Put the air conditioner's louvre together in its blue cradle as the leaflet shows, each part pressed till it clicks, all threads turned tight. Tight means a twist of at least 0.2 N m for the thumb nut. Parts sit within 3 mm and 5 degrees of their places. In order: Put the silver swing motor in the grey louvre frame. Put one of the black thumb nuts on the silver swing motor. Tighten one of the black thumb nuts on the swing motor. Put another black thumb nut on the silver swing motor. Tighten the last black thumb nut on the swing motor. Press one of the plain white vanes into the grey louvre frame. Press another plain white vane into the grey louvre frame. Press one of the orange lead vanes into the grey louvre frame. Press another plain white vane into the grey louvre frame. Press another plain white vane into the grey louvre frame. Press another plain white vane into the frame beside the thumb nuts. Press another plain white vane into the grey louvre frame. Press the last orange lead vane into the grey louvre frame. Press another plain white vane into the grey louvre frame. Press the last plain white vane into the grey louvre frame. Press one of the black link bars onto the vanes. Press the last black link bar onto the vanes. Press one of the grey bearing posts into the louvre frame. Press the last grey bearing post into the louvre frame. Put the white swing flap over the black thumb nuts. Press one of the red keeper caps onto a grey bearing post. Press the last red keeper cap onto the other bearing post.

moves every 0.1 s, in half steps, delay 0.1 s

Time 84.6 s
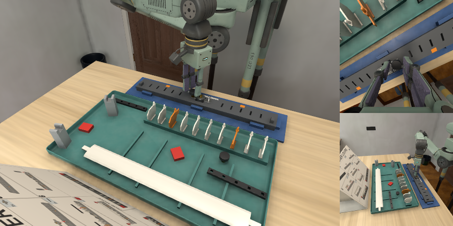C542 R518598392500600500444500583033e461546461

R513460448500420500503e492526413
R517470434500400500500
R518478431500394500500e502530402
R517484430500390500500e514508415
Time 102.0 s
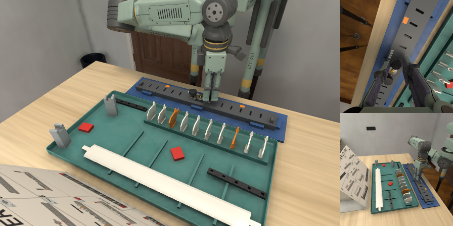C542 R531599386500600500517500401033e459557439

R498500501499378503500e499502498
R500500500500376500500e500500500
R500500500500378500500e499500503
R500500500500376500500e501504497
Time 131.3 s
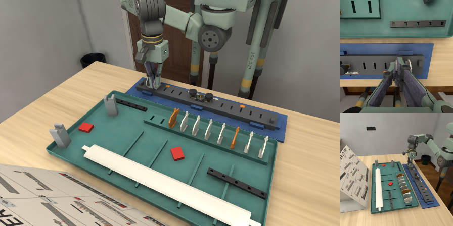C542 R487602406500600500411500546002e464559491

R500514500
R500510500
R500506500
R500502500
R500498500
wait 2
R500498500500500500510
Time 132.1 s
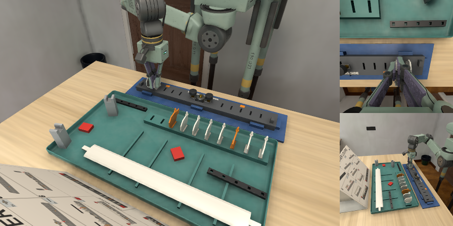C542 R487602405500600500411500546002e464559491

R500498500500500500506
hold
hold
hold
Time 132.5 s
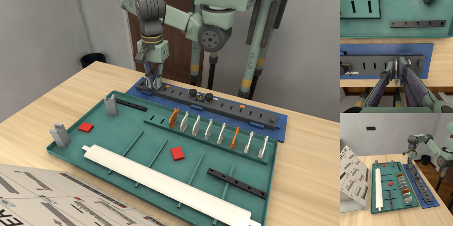C542 R487602405500600500411500546012e464559491

hold
R500482500
R500466500
R503456496
R503456489
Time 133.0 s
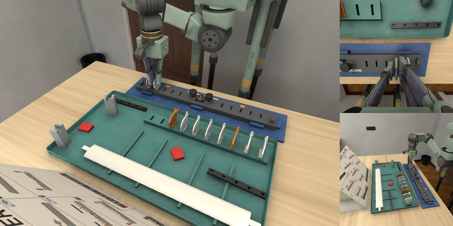C542 R487596405500600500411500546012e464556490

R507462467
R516470441
R524480414
R529488398500500500503
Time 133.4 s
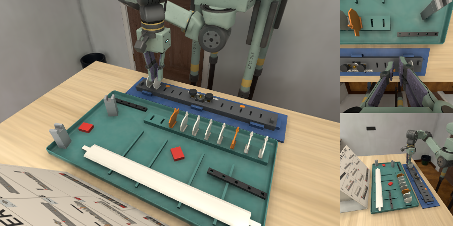C542 R490589394500600500411500546012e463548478

R532494385
R533502387498500501504
R531512393
R528522403e499516396
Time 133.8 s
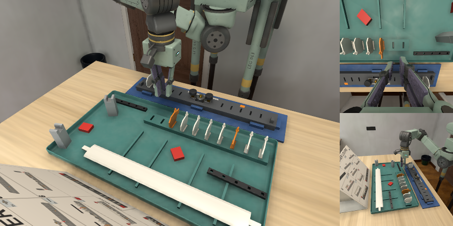C542 R496589373500600501411500546016e463543458

R520532428e490544414
R511536453e489542447
R505524479
hold
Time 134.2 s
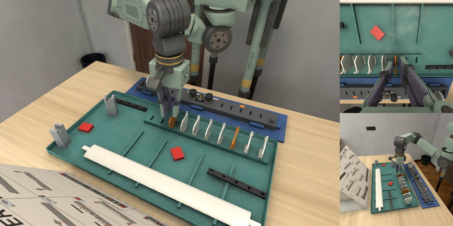C542 R500595359500600500411500546016e462549440

R500502500
hold
R500502500500498500500
R500500500
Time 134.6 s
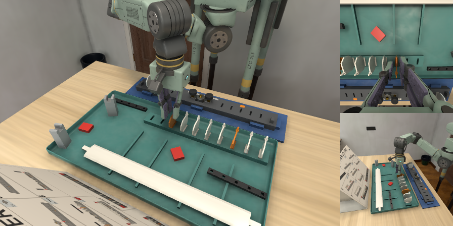C542 R500596359500600500411500545016e462549440

hold
hold
R500516500
R500530500
R500540500
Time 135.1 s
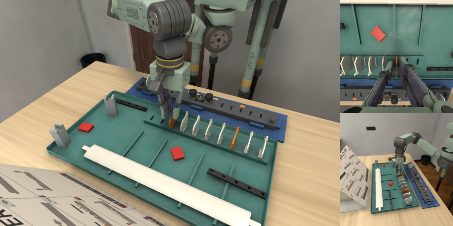C542 R500598359500600500411500545016e461550440

R500536500500498500484
R501526502
R500512500
R500504500
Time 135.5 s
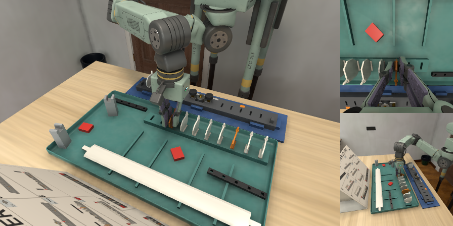C542 R500604359500600500410499544009e460552440

hold
hold
hold
hold
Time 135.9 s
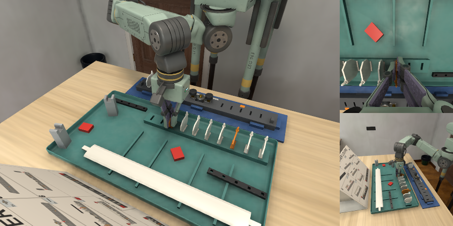C542 R500604359500600500410500544002e460552440

R500484500
R499468503
R499462514
R495466532
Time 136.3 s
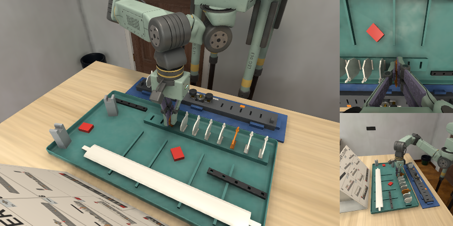C542 R500601360500600500410500544002e461551440

R490472562500502500500
R486478592
R483486611
R482492619
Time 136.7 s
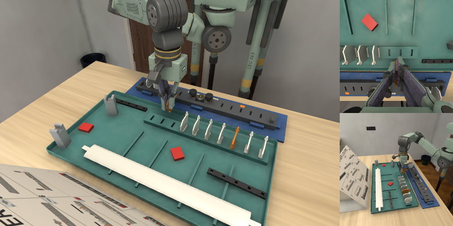C542 R497595375499600499411500545002e460550459

R483498616
R483502604
R488508579e515516587
R492514549e521494561
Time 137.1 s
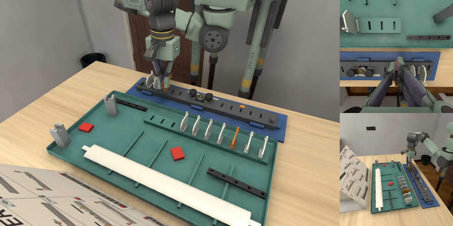C542 R494594398499600499411500545002e462554482

R496516522e515488533
R499516507
R500510500
hold
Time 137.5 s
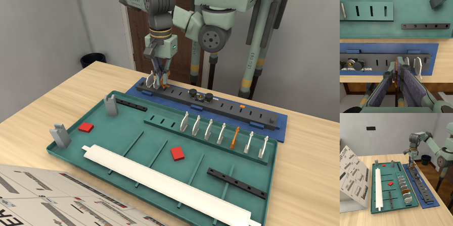C542 R493598402500600500411499545002e464553486

hold
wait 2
R500502500499502498500
R500508500
R500512500
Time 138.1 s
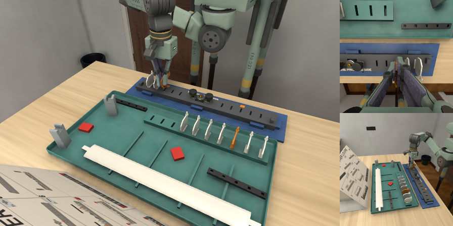C542 R493598402500600500411500546002e464554486

R500512500
R501512502
R501512502
R500512500
